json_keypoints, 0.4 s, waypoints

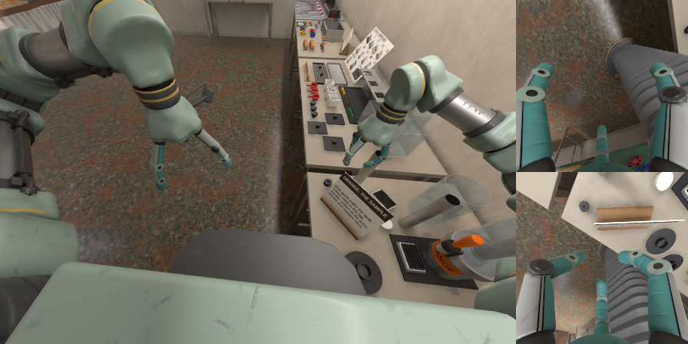R 485 -268 1106, -6 9 -99, -100 -7 6, 56, tips 0 -37 147, 31 18 147, -31 18 147. L 337 183 1222, 0 0 -100, 0 -100 0, 142, tips 0 82 147, 71 -41 147, -71 -41 147. Base. Camera 100 7 1525, 58 6 -81, 10 -100 0
{"right": {"points": [493.0, -277.9, 1225.4, 523.3, -264.7, 1104.0, 447.5, -270.3, 1108.3], "thumb": [0.0, -36.6, 146.5], "index": [31.0, 17.7, 146.7], "middle": [-31.1, 17.8, 146.6]}, "left": {"points": [337.4, 183.2, 1341.8, 337.1, 102.0, 1221.9, 337.0, 264.1, 1221.8], "thumb": [0.0, 82.0, 146.6], "index": [71.1, -41.0, 146.5], "middle": [-71.1, -41.1, 146.5]}, "base": [0.0, 0.0, 0.000]}

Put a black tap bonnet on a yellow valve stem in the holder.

{"right": {"points": [579.0, -297.0, 1088.5, 605.9, -276.9, 966.9, 530.0, -293.7, 972.3], "thumb": [0.0, -36.9, 146.7], "index": [32.0, 18.1, 146.9], "middle": [-32.1, 18.1, 146.8]}, "left": {"points": [337.2, 183.1, 1342.0, 336.9, 102.0, 1222.0, 336.8, 264.1, 1222.0]}, "base": [-0.1, 0.0, 0.000]}
